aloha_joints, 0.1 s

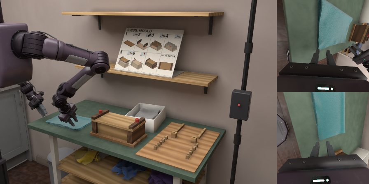R joints 70 32 -126 109 -25 -57 -124, 401 -90 929, 53 5 -85, 85 -4 52, 24. L joints 71 53 -126 84 -15 29 -53, 428 197 921, 1 -67 -74, 0 -74 67, 24. Torso joints 940. Base. Camera -702 -1145 1588, 84 46 -30, 48 -88 0
[1.248, 0.926, -2.191, 1.462, -0.253, 0.506, -0.926, 0.21, 1.223, 0.552, -2.202, 1.896, -0.441, -1.003, -2.167, 0.22, 0.940, 0.000, 0.000, 0.000]

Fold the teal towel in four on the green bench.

[1.310, 0.931, -2.200, 1.519, -0.324, 0.420, -0.904, 0.27, 1.188, 0.631, -2.072, 1.981, -0.615, -1.046, -2.051, 0.27, 0.940, 0.000, 0.000, 0.000]
